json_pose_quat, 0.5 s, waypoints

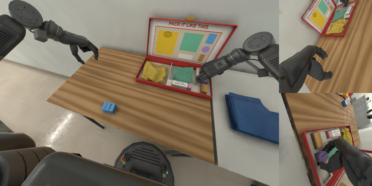R 587 -242 48, 33 -3 -94, -44 88 -18, 39, tips 15 22 124, 24 76 125, 6 75 125, -10 40 65, -21 39 58. L 484 384 164, 0 0 -100, -71 71 0, 53, tips 15 -13 125, 23 -81 126, 6 -81 125, -10 -40 66, -21 -39 60. Base. Camera 146 20 458, 53 16 -83, 24 -97 -4
{"right": {"position": [0.587, -0.242, 0.048], "rotation": [0.160, -0.237, 0.957, -0.055], "gripper": 0.039, "thumb": [0.015, 0.022, 0.124], "index": [0.024, 0.076, 0.125], "middle": [0.006, 0.075, 0.125], "ring": [-0.010, 0.040, 0.065], "little": [-0.021, 0.039, 0.058]}, "left": {"position": [0.484, 0.384, 0.164], "rotation": [0.000, 0.383, -0.924, -0.001], "gripper": 0.053, "thumb": [0.015, -0.013, 0.125], "index": [0.023, -0.081, 0.126], "middle": [0.006, -0.081, 0.125], "ring": [-0.010, -0.040, 0.066], "little": [-0.021, -0.039, 0.060]}, "base": [0.000, 0.000, 0.000]}

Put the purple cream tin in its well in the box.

{"right": {"gripper": 0.020, "thumb": [0.016, 0.028, 0.124], "index": [0.023, 0.072, 0.125], "middle": [0.006, 0.071, 0.124], "ring": [-0.009, 0.040, 0.059], "little": [-0.021, 0.039, 0.054]}, "left": {"thumb": [0.015, -0.014, 0.124], "index": [0.023, -0.080, 0.126], "little": [-0.021, -0.038, 0.060]}}
